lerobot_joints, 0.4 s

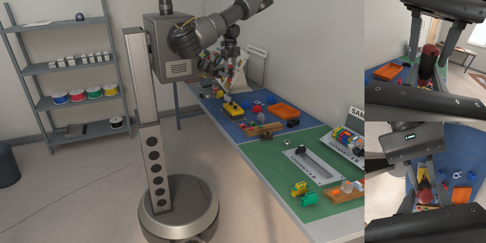R joints 111 -9 -106 104 -67 15 -86, 399 55 266, 0 0 -100, 94 34 0, 50. L joints 41 52 -89 127 11 -1 44, 398 56 235, 33 -94 -6, -94 -33 0, 32. Torso joints 823. Base. Camera -192 -1201 698, 19 86 -48, 96 -26 -8
{"right_j1.pos": 110.6, "right_j2.pos": -9.2, "right_j3.pos": -105.5, "right_j4.pos": 104.4, "right_j5.pos": -66.8, "right_j6.pos": 15.3, "right_j7.pos": -86.1, "right_grip.pos": 45, "left_j1.pos": 41.1, "left_j2.pos": 52.2, "left_j3.pos": -88.6, "left_j4.pos": 127.1, "left_j5.pos": 11.3, "left_j6.pos": -0.6, "left_j7.pos": 43.9, "left_grip.pos": 29, "t1.pos": 822.9, "forward.pos": 0.0, "left.pos": 0.0, "turn_left.pos": 0.0}

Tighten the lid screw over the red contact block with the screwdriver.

{"right_j1.pos": 110.3, "right_j2.pos": -9.1, "right_j3.pos": -105.6, "right_j4.pos": 105.1, "right_j5.pos": -66.6, "right_j6.pos": 14.3, "right_j7.pos": -85.6, "right_grip.pos": 9, "left_j1.pos": 41.1, "left_j2.pos": 52.2, "left_j3.pos": -88.6, "left_j4.pos": 127.1, "left_j5.pos": 11.3, "left_j6.pos": -0.6, "left_j7.pos": 43.9, "left_grip.pos": 0, "t1.pos": 822.9, "forward.pos": 0.0, "left.pos": 0.0, "turn_left.pos": 0.0}
